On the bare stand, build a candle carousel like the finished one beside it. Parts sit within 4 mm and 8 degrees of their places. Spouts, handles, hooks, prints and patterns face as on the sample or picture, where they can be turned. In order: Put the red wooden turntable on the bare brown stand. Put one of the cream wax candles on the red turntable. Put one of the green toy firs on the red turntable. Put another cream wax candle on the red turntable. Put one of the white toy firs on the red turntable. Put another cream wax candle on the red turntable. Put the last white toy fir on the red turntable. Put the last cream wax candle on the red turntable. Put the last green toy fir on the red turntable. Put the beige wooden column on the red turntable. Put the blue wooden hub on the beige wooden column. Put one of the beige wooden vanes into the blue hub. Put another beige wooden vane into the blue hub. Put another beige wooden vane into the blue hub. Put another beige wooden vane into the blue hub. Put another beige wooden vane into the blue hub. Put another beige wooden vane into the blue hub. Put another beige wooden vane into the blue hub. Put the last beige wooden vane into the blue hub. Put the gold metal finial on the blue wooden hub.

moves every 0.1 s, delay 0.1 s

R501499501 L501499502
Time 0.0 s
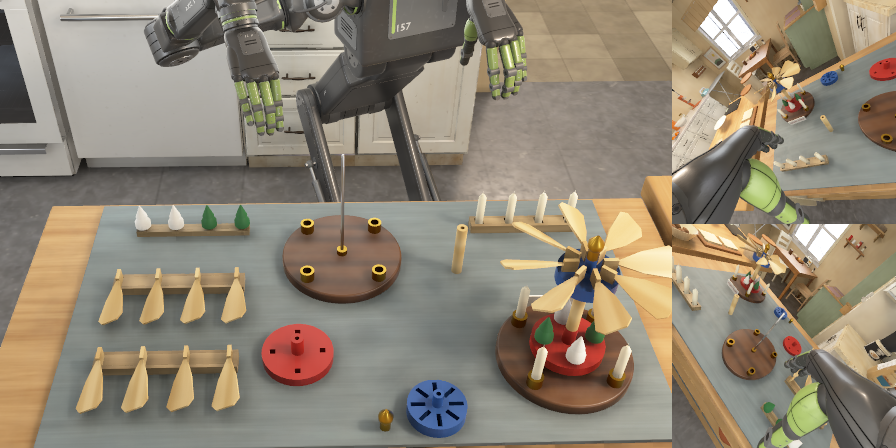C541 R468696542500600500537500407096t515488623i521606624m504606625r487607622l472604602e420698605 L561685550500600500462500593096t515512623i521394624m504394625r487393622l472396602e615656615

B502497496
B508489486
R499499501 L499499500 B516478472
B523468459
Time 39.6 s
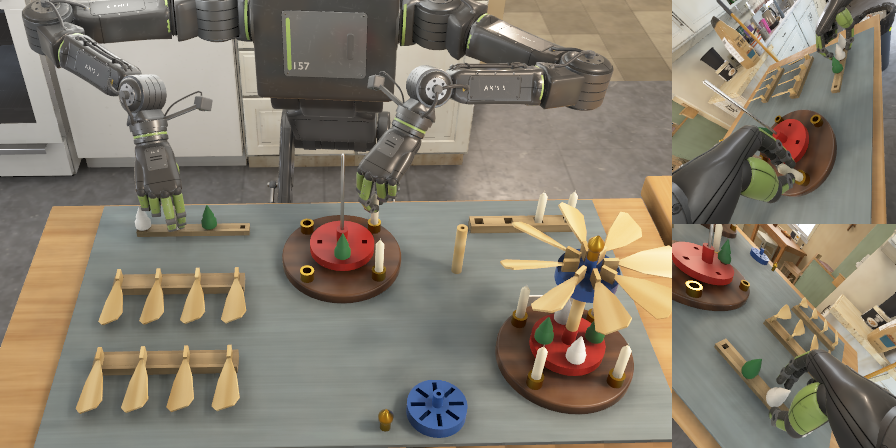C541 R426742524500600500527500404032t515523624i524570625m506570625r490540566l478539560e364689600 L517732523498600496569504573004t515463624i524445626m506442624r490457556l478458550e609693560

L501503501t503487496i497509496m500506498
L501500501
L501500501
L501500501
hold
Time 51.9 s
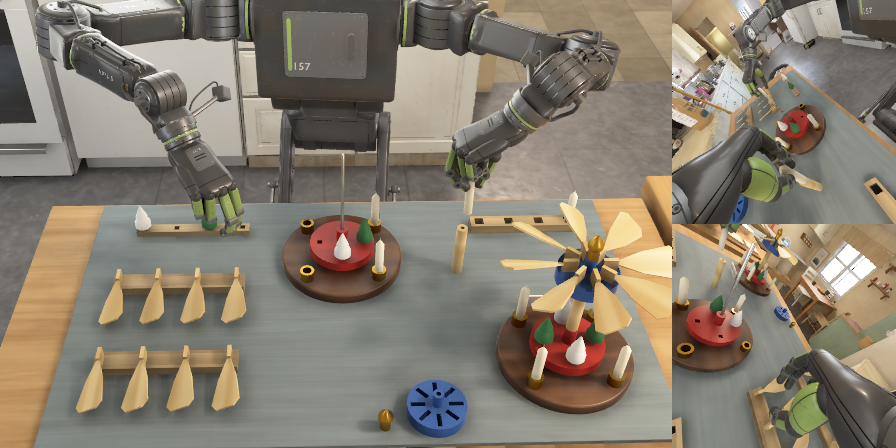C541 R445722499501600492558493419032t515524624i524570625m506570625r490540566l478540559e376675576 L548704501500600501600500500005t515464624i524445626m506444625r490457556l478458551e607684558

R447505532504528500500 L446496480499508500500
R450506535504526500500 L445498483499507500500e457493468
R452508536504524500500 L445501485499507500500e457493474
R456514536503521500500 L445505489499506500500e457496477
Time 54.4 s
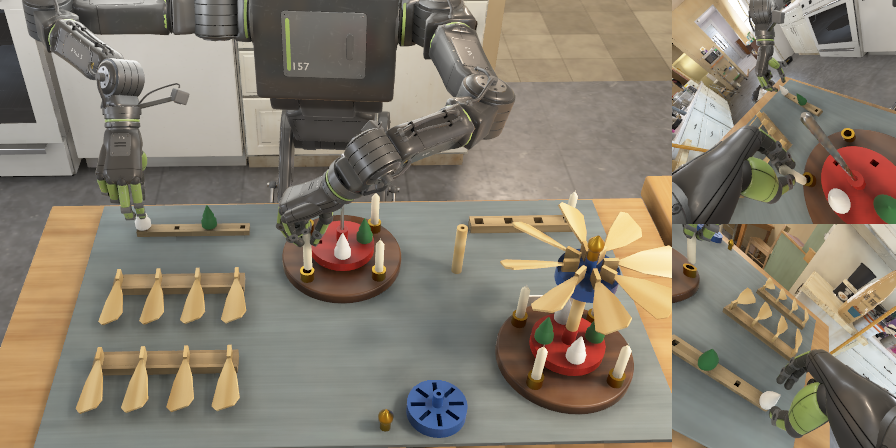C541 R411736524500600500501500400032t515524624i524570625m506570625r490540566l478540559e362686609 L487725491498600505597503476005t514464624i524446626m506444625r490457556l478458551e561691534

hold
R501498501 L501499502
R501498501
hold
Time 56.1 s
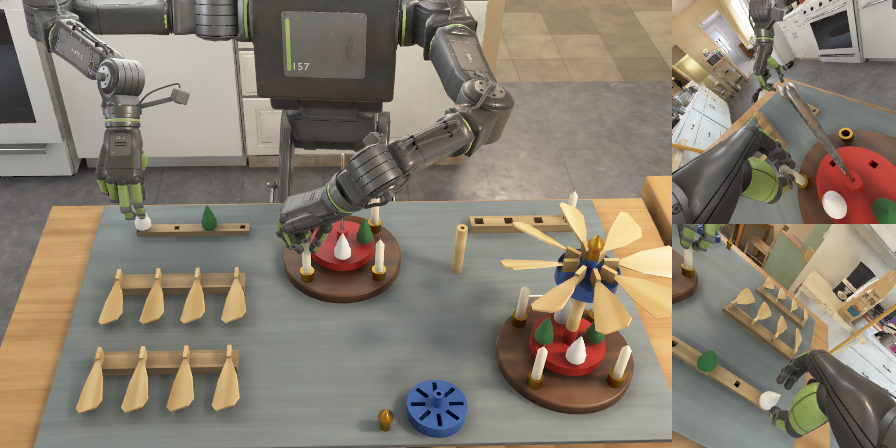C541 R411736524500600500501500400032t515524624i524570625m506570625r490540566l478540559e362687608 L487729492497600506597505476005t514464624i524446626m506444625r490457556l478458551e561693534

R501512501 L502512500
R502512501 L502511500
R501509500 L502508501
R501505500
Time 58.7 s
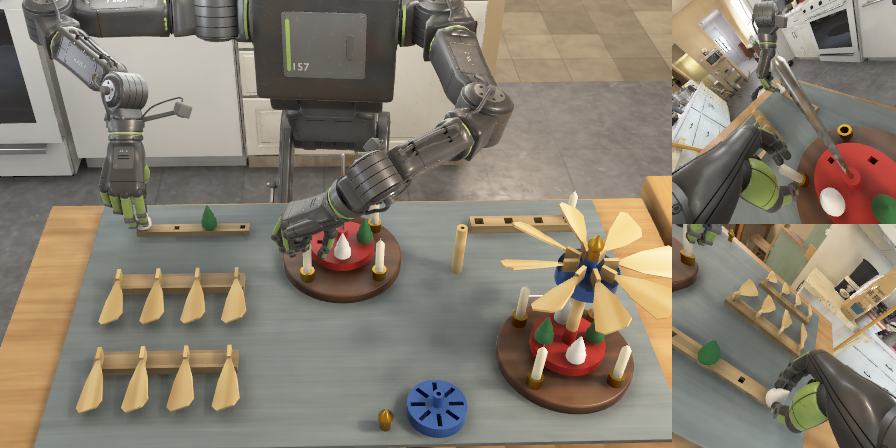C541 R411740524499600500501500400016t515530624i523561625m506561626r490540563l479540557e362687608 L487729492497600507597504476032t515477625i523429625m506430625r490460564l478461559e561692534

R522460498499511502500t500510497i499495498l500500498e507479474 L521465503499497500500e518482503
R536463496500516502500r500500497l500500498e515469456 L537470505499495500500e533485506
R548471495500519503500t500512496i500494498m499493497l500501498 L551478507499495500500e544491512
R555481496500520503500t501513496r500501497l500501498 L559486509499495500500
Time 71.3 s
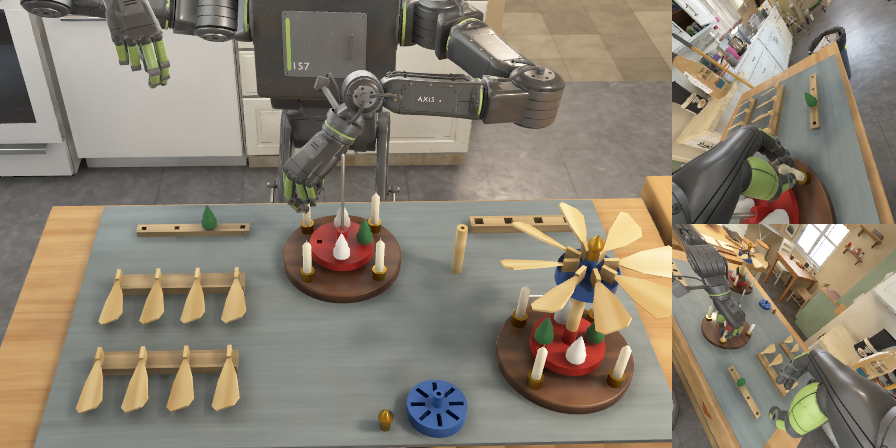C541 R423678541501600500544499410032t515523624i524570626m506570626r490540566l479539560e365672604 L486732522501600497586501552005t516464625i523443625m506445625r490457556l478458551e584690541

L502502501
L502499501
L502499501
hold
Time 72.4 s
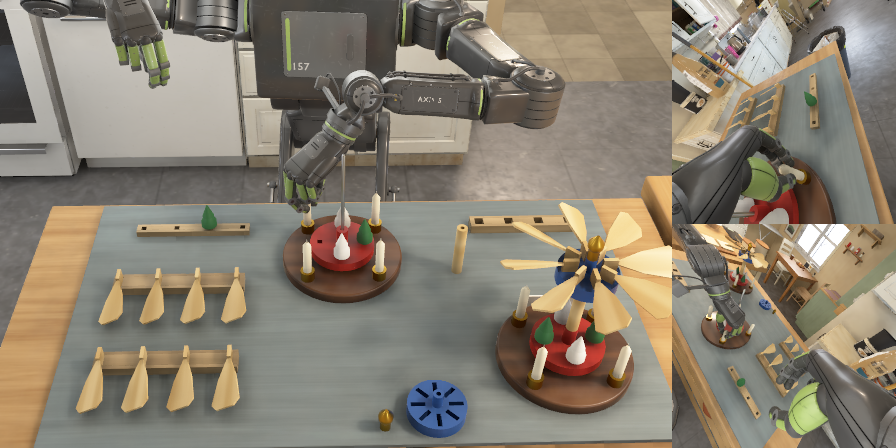C541 R423678541501600500544500410032t515523624i524570626m506570626r490540566l479539560e365672604 L486732522501600497586500552005t516464625i524443625m506445625r490457556l478458551e584689541

hold
Lt499492497i499504498m500504498
Lt500497499i500501499m500501499
Lt500501500i500499500m500499500
Lt500503500i500497500m500497500
Lt500505500i500495500m500495500
Lt500513499i501486500m500485500r500502504l500500503
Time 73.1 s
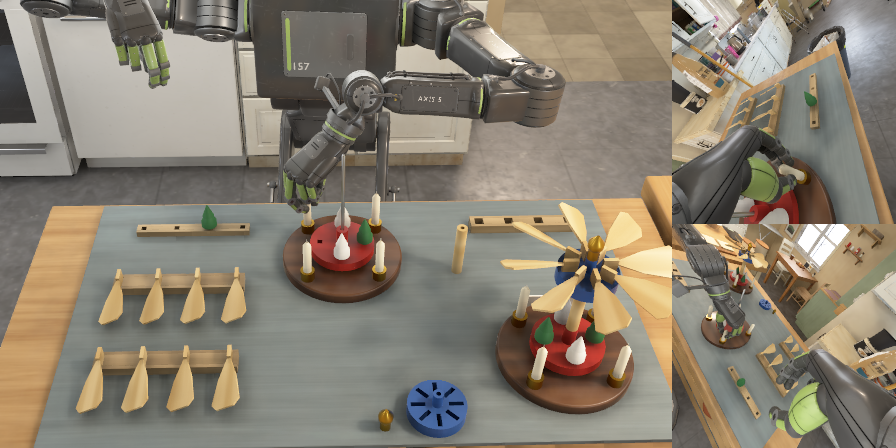C541 R423678541501600500544500410032t515523624i524570626m506570626r490540566l479539560e365672604 L487732522501600497586500552010t516466625i524441625m506442625r490457556l478458551e584689541

Lt500510499i500489500r500501503l500501503
Lt499507500i500493500m500492500r500502507l501502506
Lt499502500i499499500r500500504l500501503
Lr500500504l500500503
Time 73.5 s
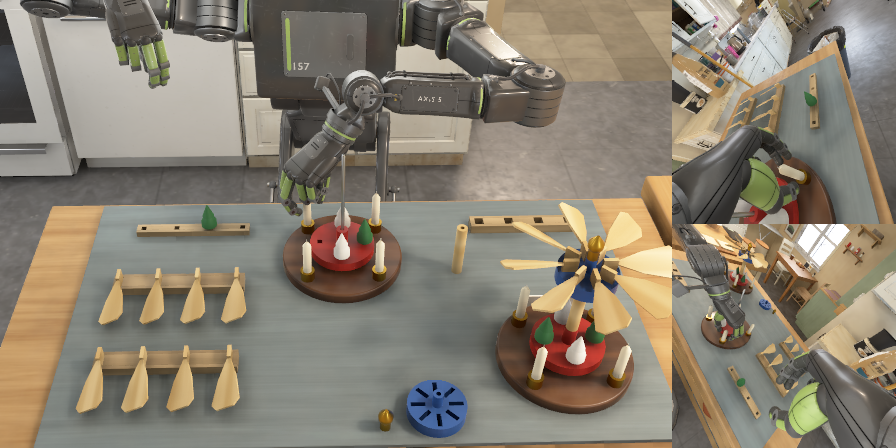C541 R423678541501600500544500410032t515523624i524570626m506570626r490540566l479539560e365672604 L486732522501600497586500552033t515477624i524429625m506429625r490459561l478460556e584689541

R502501500499501501500 L501497501r500500502l500500502
R507511497500506501500 L501485501r500500502
R512524493500513500500 L502472502
R516536489500520500500 L509466508501500501500r500501501l501500501
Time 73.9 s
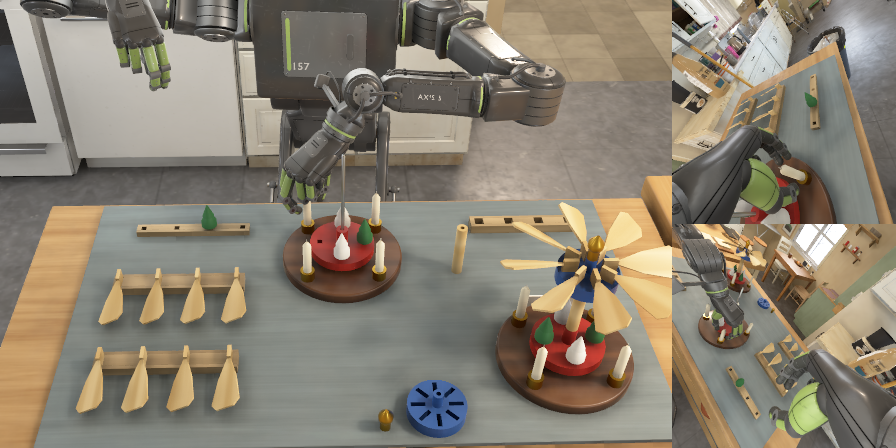C541 R425682539500600500538500408032t515523624i524570626m506570626r490540566l479539560e365672603 L486727522501600497586500552033t515477624i523429625m506429625r490459564l478460558e584686541

R519544486500526500500 L519464514502500501500r500501501
R521548485500529500500 L535470516503500501500r500501501
R521549484499531501500e514489467 L548478516503500502500l500501501e543494528
R520550484499530501500e519488460 L555486510503500502500
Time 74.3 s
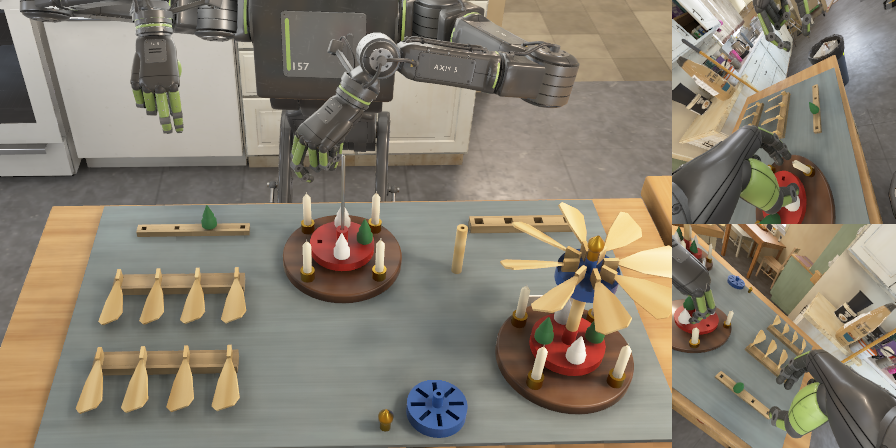C541 R432702533501600500500500400032t515523624i524570626m506570626r490540566l479539560e369670593 L497714528500600500586500552033t515477624i523429625m506429625r490460566l479460559e596681549

R519550485499529500500 L558491502503500501500
R515551487500526500500 L557495493502500501500
R511549489500521500500 L555498485502500501500
R507540494499514500500 L552500478503500501500
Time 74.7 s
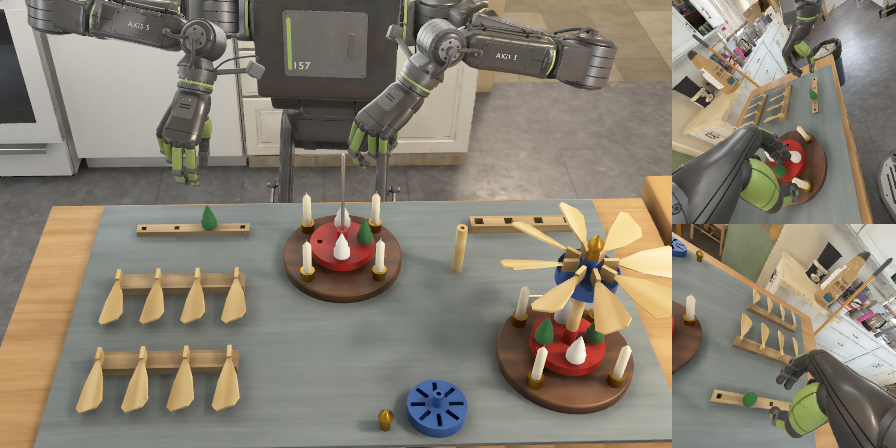C541 R440725526500600500460500408032t515523624i524570626m506570626r490540566l479539560e379670574 L522711527497600503585501552033t515477624i523429625m506429625r490460566l479461560e614685565

R503529499499507500500e509508485 L550502473
R500515501500503500500 L546505468501500500500
L541508465501500500500
L533512462501500500500
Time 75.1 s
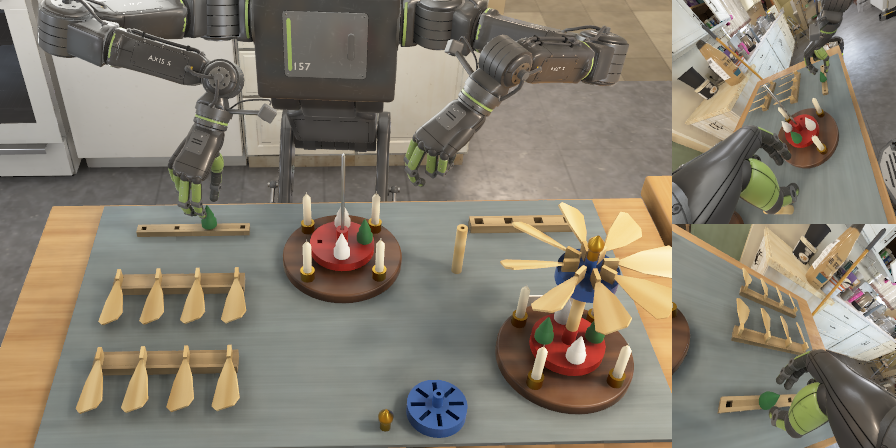C541 R441736525499600500451500413032t515523624i524570626m506570626r490540566l479539560e382672569 L543712514496600506586501552033t515477624i523429625m506429625r490460566l479461560e618689571

R499499500 L524516464501500500500e493504490
L513520476e495503493
L505520489
L501512498
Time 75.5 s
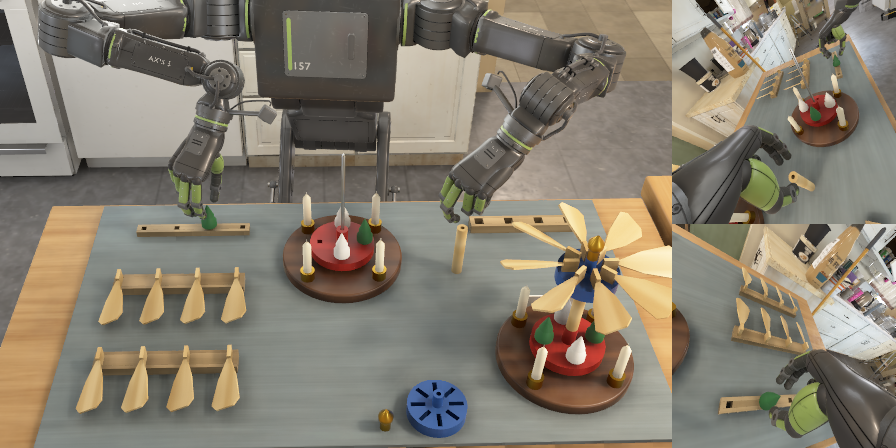C541 R441736524500600500451500413032t515523624i524570626m506570626r490540566l479539560e382672569 L552720500495600508586500552033t515477624i523429625m506429625r490460566l479461560e616691569

hold
hold
hold
hold
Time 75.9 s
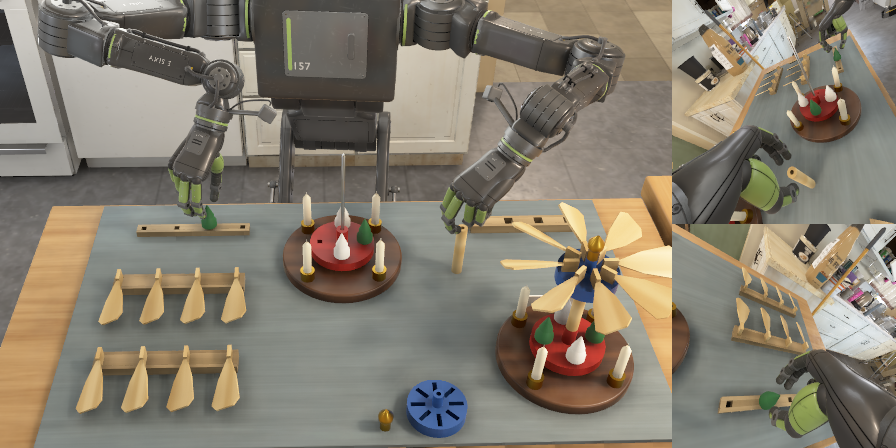C541 R441736525500600500451500413032t515523624i524570626m506570626r490540566l479539560e382672570 L553722500495600508585500552033t515477624i523429625m506429625r490460566l479461560e616691569

hold
R499499501 L498498501
R498500501 L497498501
hold
hold
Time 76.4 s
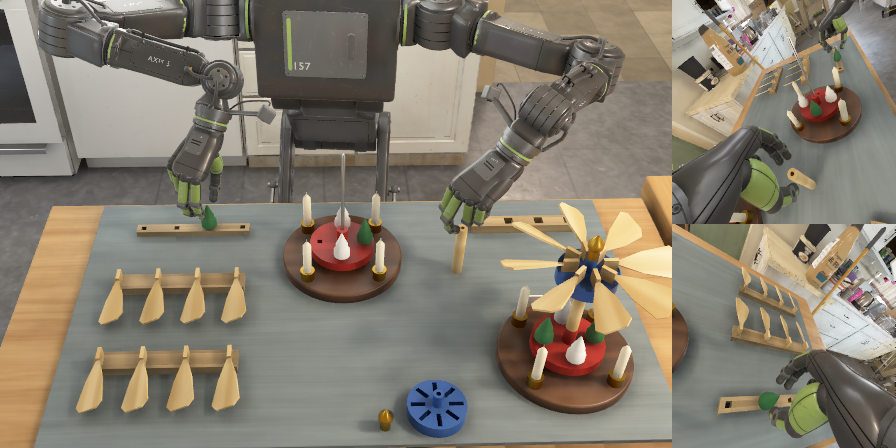C541 R441736525500600500451500413032t515523624i524570626m506570626r490540566l479539560e382673570 L552722500495600508586500552033t515477624i523429625m506429625r490460566l479461560e616691568

hold
R501503502499500499500
R502509502
R501512502
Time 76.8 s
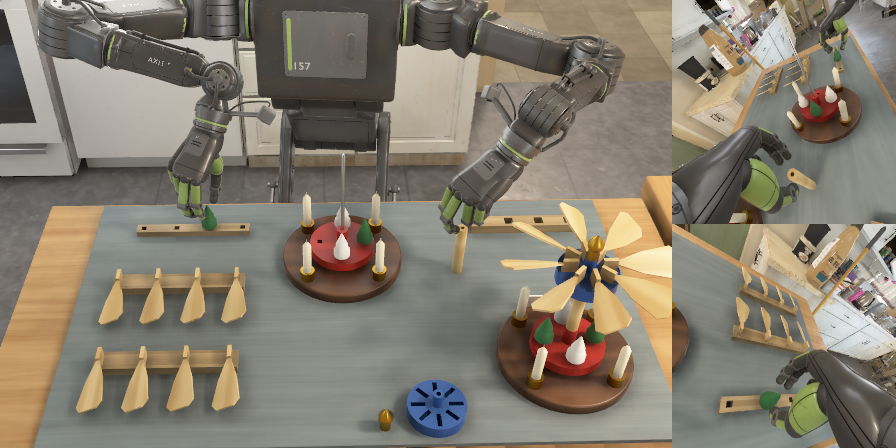C541 R441738525500600499451499413032t515523624i524570626m506570626r490540566l479539560e382674569 L552722500495600508586500552033t515477624i523429625m506429625r490460566l479461560e616691568

R500512501
R500509501
R500505501
R499502501
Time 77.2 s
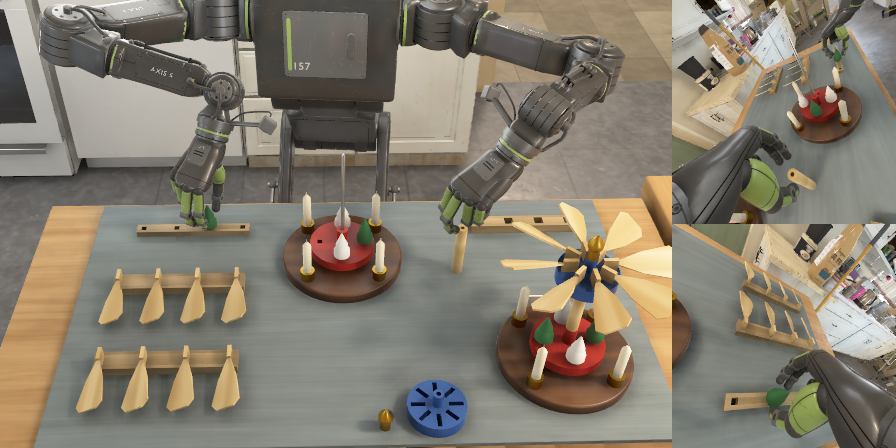C541 R442742525500600499451499413032t515523624i524570626m506570626r490540566l479539560e382676568 L552722500495600508586500552033t515477624i523429625m506429625r490460566l479461560e616691568

hold
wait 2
Rt500504501i500494500m500494500
hold
Rt500504500i500493499m500494499
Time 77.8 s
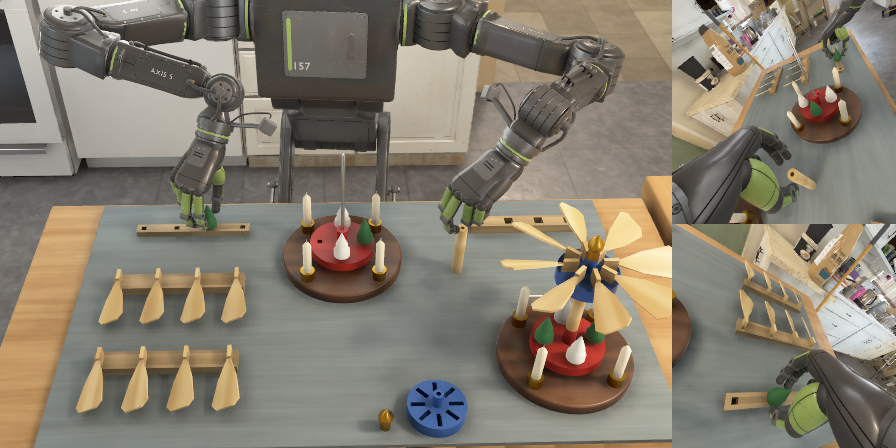C541 R442742525500600499451499413027t515525625i524567626m506567626r490540566l479539560e382676568 L552722500495600508586500552033t515477624i523429625m506429625r490460566l479461560e616691568

Rt500506500i500493500m500494500
Rt500506500m500495500
R500499501i499495500m500495500
Rt500504499i499497499m500498499
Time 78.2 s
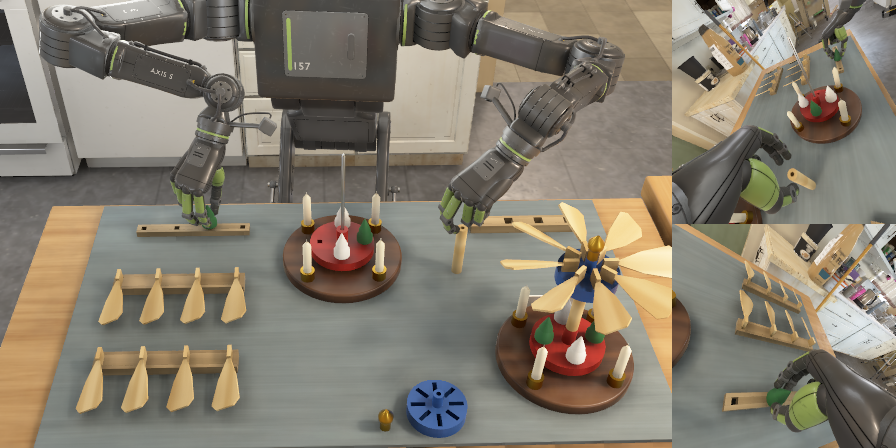C541 R441742525500600499451499413017t515529625i524561626m506562626r490540566l479539560e382676568 L552722500495600508586500552033t515477624i523429625m506429625r490460566l479461560e616691568

Rt501510497i499495498m500495498r500501498l500500498
Rt501516495i499493497m499493496r500500497l501500497
Rt502516495i498492497m499492496
R500493501t502517494i498491497m499490495r500500497l501501497
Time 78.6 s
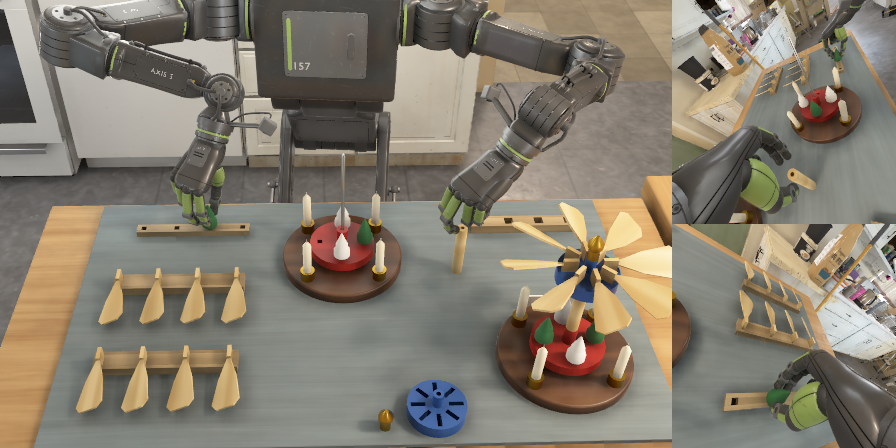C541 R442742525500600499451499413015t515531625i524559625m506562626r490540564l479539557e382676568 L552722500495600508586500552033t515477624i523429625m506429625r490460566l479461560e616691568

R500481501t502516495m500489496r500500497
R508472498500499500500l500500498
R522470494499497501500m500490496r500500497l500500498e520480487
R535474487499495503500e531478477
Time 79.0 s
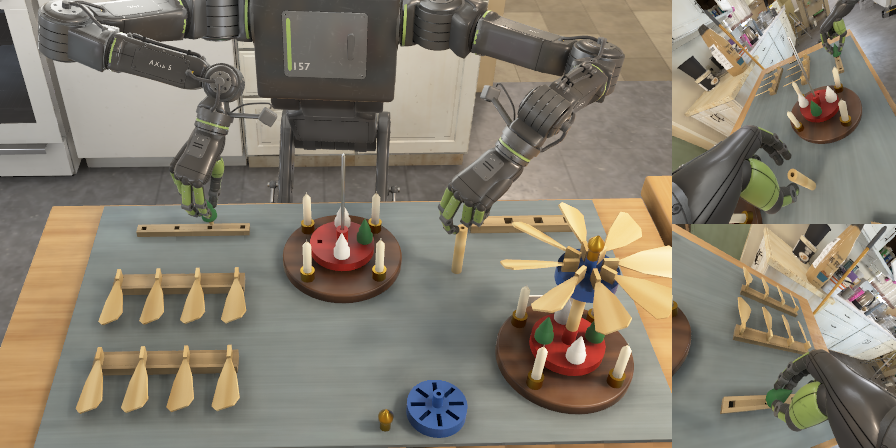C541 R444734524500600499452499412012t515532624i524559625m506560626r490540561l479540555e385671566 L552722500495600508586500552033t515477624i523429625m506429625r490460566l479461560e616691568

R545479482499493504500t501514496r500501497l500501498e541482471
R551484480499492504500e547486470
R552487480498491504500e549489473
R552490481498491504500r499501499l500501498e550493476
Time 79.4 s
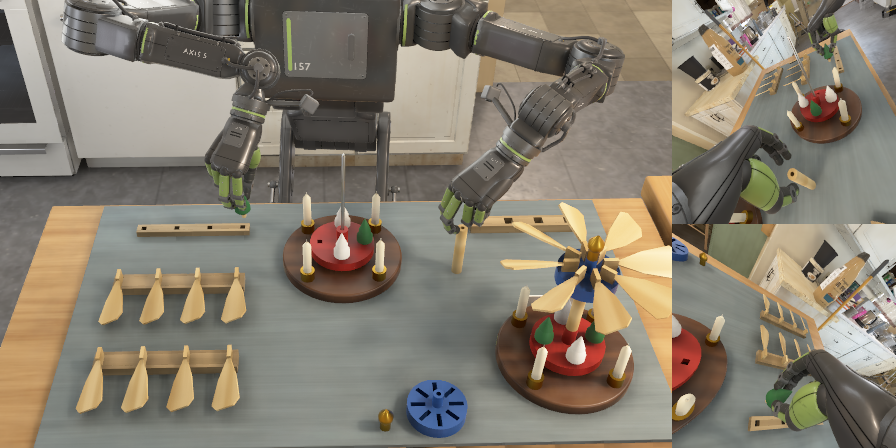C541 R464726515494600497462495408012t515532624i524559625m506560626r490541558l479541553e405664554 L552722500495600508586500552033t515477624i523429625m506429625r490460566l479461560e616691568

R552493483498492504500e551496480
R549497486498493503500e548499484
R542501490499495502500r500501499e540503488
R529506494499497501500e529505492
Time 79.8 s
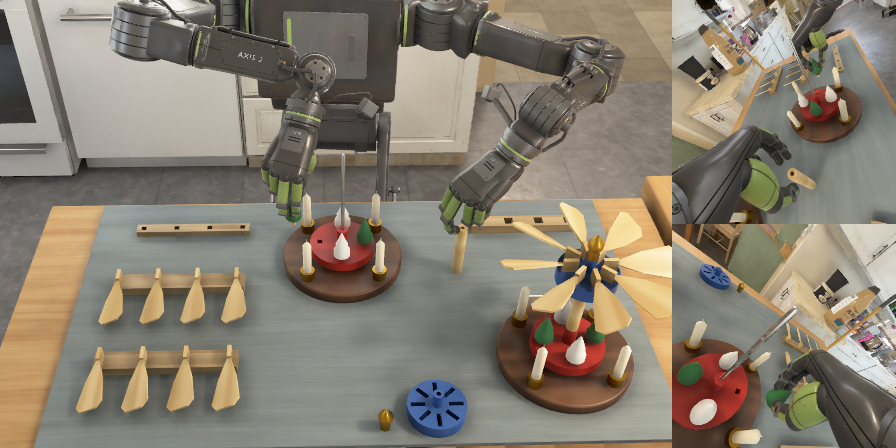C541 R487724508489599495473492404012t515532624i524558625m506560626r490542557l478542551e426663547 L552722500495600508586500552033t515477624i523429625m506429625r490460566l479461560e616691568

R514513497499498500500
R503512499
R499506501
hold
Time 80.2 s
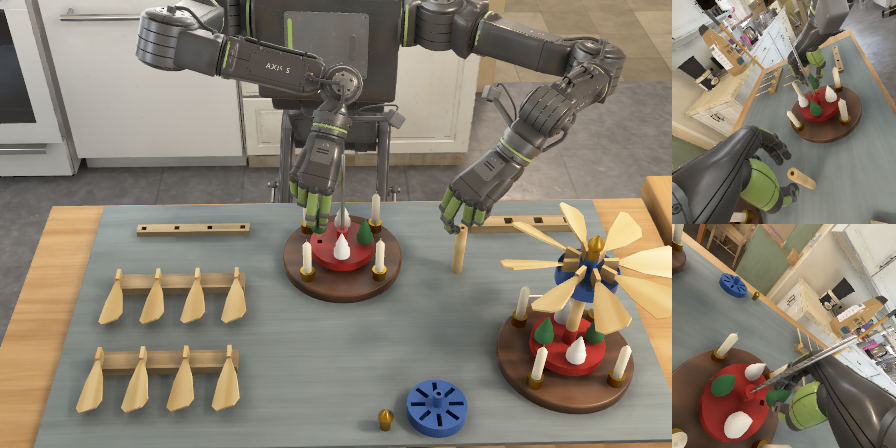C541 R493729506488599494476491403012t515532624i524558625m506560626r490542556l478542551e430666545 L552722500495600508586500552033t515477624i523429625m506429625r490460566l479461560e616691568

hold
hold
hold
hold
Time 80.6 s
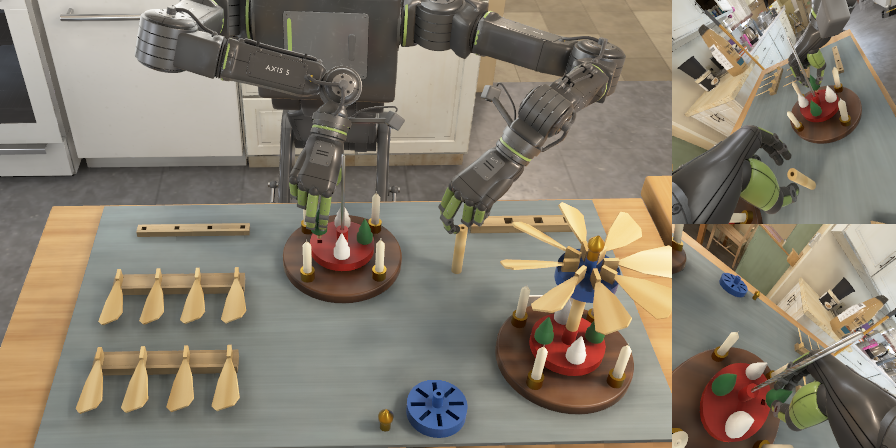C541 R493729506488599494476491403012t515532624i524558625m506560626r490542556l478542551e430666545 L552722500495600508585500552033t515477624i523429625m506429625r490460566l479461560e616691568

hold
Rt500515495i499493498r500501500
hold
hold
R499500501
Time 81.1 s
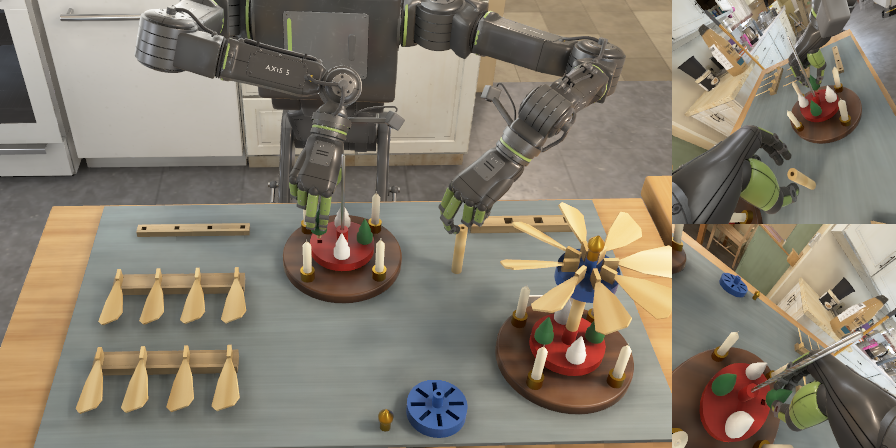C541 R493729506488599494476491403012t515532624i524558625m506560626r490543556l478542551e430666545 L552722500495600508586500552033t515477624i523429625m506429625r490460566l479461560e616691568

R499502501
R499504502
R499504502500499499500
R499505501
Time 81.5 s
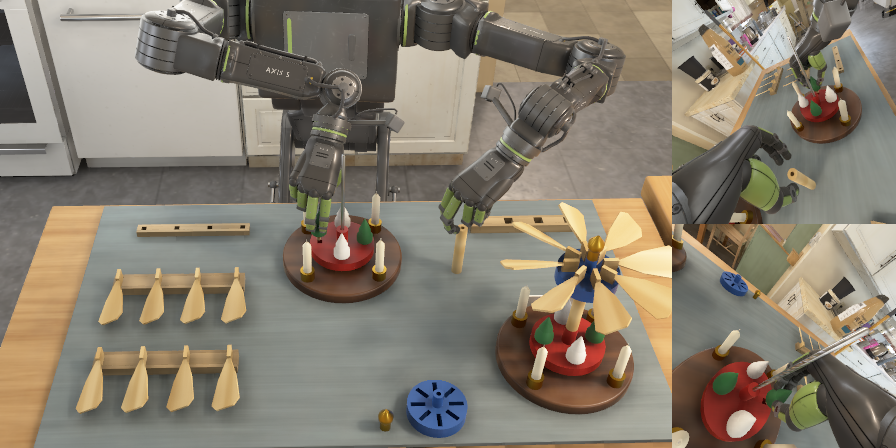C541 R493730507489599494476491403012t515532624i524558625m506560626r490543556l478542551e430667545 L552722500495600508586500552033t515477624i523429625m506429625r490460566l479461560e616691568

R499505501500500500500
R499505501
R499505501
hold
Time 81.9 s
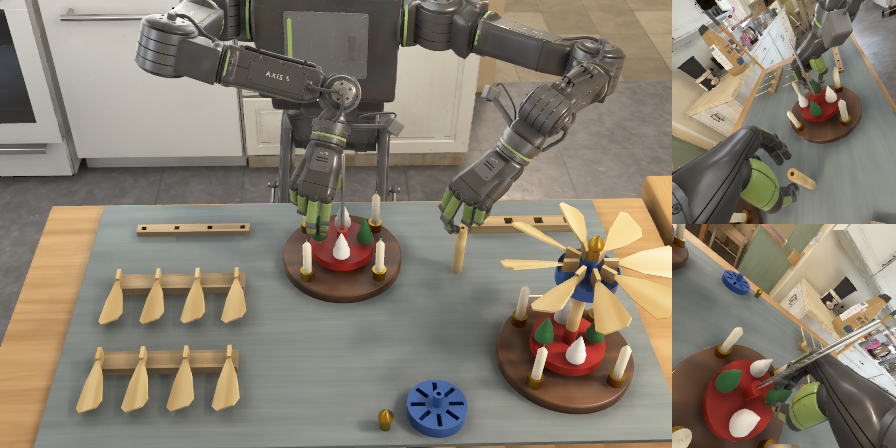C541 R493732506489599493476491403012t515532624i524558625m506560626r490543556l478542551e430668544 L552722500495600508586500552033t515477624i523429625m506429625r490460566l479461560e616691568

hold
hold
R498504501 L499504501
R498506501 L498509501
R499507501t501514496m499490495 L499512501
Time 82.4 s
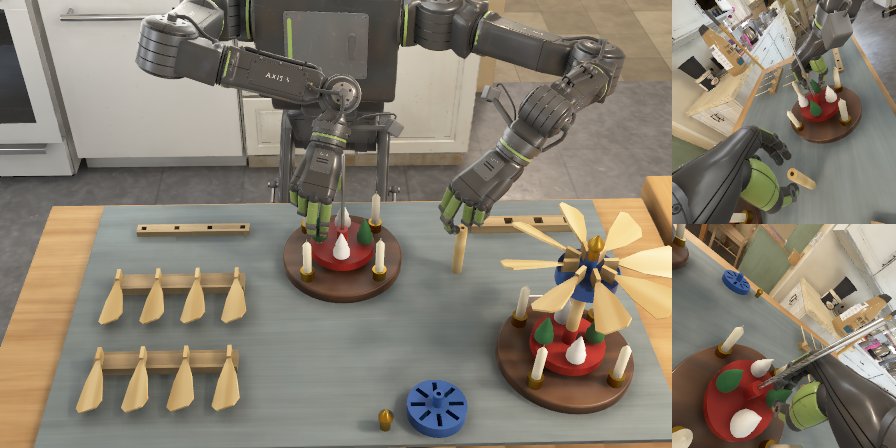C541 R493733506489599493476491403012t515532624i524558625m506560626r490543556l478542551e430669544 L552724500495600508585500552033t515477624i523429625m506429625r490460566l479461560e616692568

R499507501 L499512501
L499509501
L499505501
R498502501 L499502501
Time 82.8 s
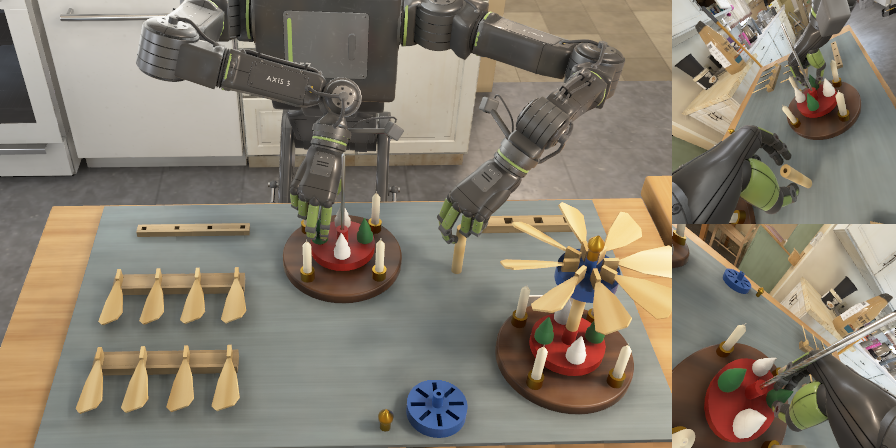C541 R493734506489599493476491403012t514532624i524558625m505560625r490543556l478542551e430669544 L552729500495600508586500552033t515477624i523429625m506429625r490460566l479461560e616694569

R498500501
R498499501
hold
hold
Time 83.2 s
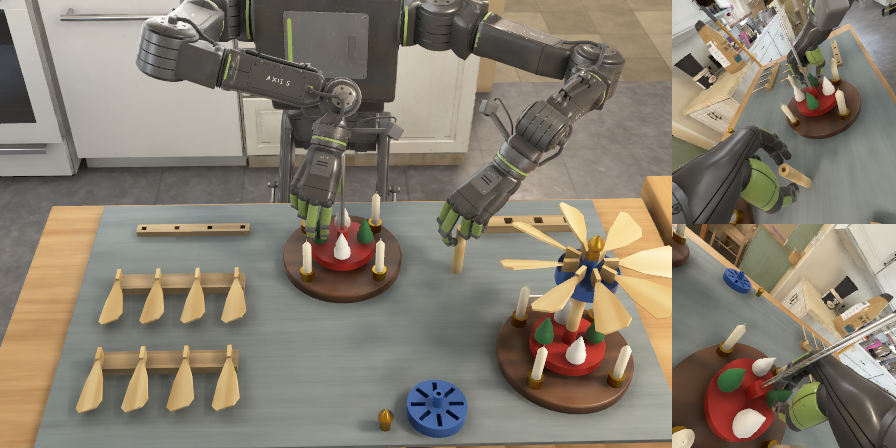C541 R493734506489599494476491403012t514532624i524558625m505560625r490543556l478542551e430669544 L552729500495600508585500552033t515477624i523429625m506429625r490460566l479461560e616694569

R498499501500498500500
R498500500500496500500
hold
hold
